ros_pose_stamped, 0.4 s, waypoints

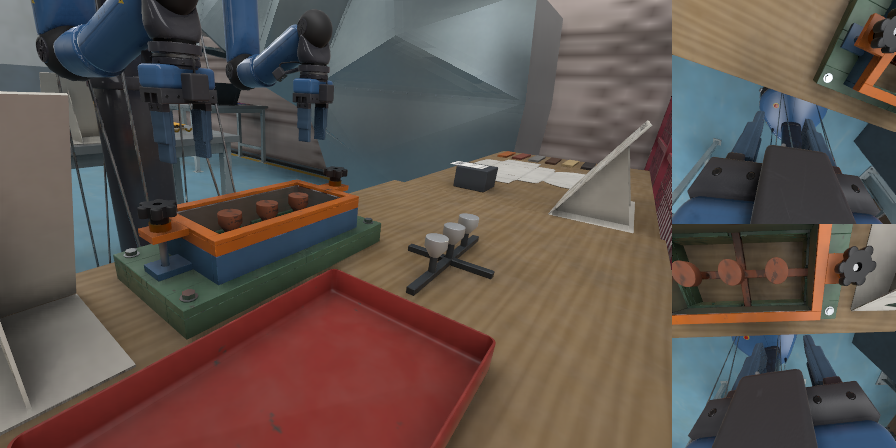R 336 -244 177, 0 0 -100, -9 -100 0, 54. L 367 105 177, 1 0 -100, -9 -100 0, 54. Base. Camera 781 -639 279, -39 85 -36, 90 43 5
right_pose: {position: {x: 0.3362, y: -0.2437, z: 0.1771}, orientation: {x: 0.999, y: -0.044, z: 0.001, w: 0.000}}
right_gripper: {position: 0.0540}
left_pose: {position: {x: 0.3674, y: 0.1048, z: 0.1771}, orientation: {x: 0.999, y: -0.043, z: 0.003, w: 0.000}}
left_gripper: {position: 0.0540}
base: {forward: 0.0000, left: 0.0000, turn_left: 0.000}

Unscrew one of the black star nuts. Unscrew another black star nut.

right_pose: {position: {x: 0.3399, y: -0.2456, z: 0.1752}, orientation: {x: 0.999, y: -0.044, z: -0.001, w: -0.001}}
left_pose: {position: {x: 0.3712, y: 0.1028, z: 0.1758}, orientation: {x: 0.999, y: -0.043, z: 0.001, w: -0.001}}
base: {forward: 0.0570, left: -0.0283, turn_left: -0.079}
